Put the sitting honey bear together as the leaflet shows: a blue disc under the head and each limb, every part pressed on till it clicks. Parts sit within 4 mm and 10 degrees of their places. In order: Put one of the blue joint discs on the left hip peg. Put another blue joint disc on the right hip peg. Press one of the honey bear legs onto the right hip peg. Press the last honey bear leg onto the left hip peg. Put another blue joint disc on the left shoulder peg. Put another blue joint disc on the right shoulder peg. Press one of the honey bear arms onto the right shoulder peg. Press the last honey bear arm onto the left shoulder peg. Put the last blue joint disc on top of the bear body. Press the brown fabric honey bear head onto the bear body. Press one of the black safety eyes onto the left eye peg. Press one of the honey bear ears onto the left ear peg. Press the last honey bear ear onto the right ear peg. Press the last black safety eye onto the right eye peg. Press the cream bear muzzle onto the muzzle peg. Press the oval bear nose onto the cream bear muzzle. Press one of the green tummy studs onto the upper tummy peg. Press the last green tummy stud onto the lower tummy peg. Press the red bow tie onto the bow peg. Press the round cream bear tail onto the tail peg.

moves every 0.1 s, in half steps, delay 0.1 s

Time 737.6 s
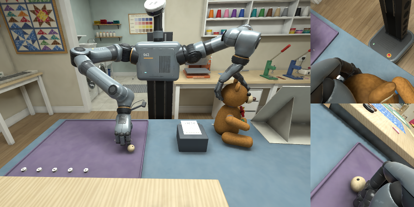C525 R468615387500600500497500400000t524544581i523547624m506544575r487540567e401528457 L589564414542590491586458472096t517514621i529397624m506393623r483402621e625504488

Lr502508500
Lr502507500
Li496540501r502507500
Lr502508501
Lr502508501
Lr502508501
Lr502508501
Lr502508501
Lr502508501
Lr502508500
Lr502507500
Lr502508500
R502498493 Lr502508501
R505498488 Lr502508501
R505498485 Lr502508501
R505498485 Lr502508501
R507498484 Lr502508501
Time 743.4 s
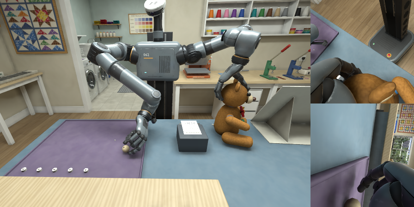C525 R469611378425558467540500408029t517515623i526578625m506544575r487540567e432523440 L589564414542590491586458472096t517514621i529397624m506393623r483402621e625504488

R489508496 Lr502508501
Lr502508501
Lr502508501
Lr502508501
Rt500503500i500498500 Lr502508501
Rt500506500i500495500 Lr502508501
Lr502508500
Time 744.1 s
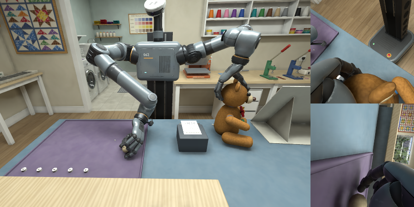C525 R466613377425558467540500408029t517515623i526577625m506544575r487540567e431524441 L589564414542590491586458472096t517514621i529397624m506393623r483402621e625504488

Rt500504500i500496500 Lr502507500
Rt500504500i500496500 Lr502508500
Ri500496500 Lr502508501
Rt500504500i500496500 Lr502508501
Rt500504500i500496500 Lr502508501
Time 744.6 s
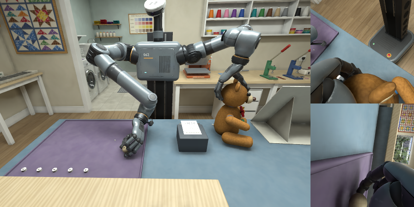C525 R466613377425558467540500408018t517522624i526570625m506544575r487540567e431524441 L589564414542590491586458472096t517514621i529397624m506393623r483402621e625504488

Rt500504500i500496500 Lr502508501
Rt500504500i500496500 Lr502508501
Rt500504500i500496500 Lr502508501
Rt500504500i500496500 Lr502508500
Rt500504500i500496500 Lr502507500
